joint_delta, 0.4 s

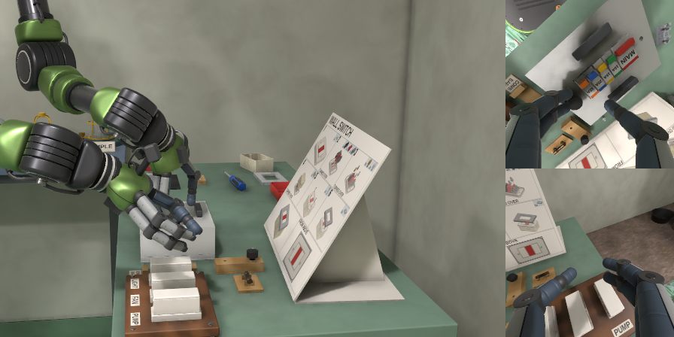R joints 12 -5 90 62 -59 35, 600 -221 143, 82 0 -57, 0 -100 0, 37, tips 0 -28 145, 12 27 146, -12 26 146. L joints -38 13 73 125 99 103, 504 53 102, 13 24 -96, 38 88 28, 47, tips 0 30 145, 12 -33 147, -12 -35 147. Torso joints 823. Base. Camera 888 -1169 468, -19 96 -22, 98 20 2

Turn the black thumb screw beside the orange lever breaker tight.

R501503495501499499501t500500500i500500500m500500500 L476519466503515518494t500500500i500504499m500508499 B500500501
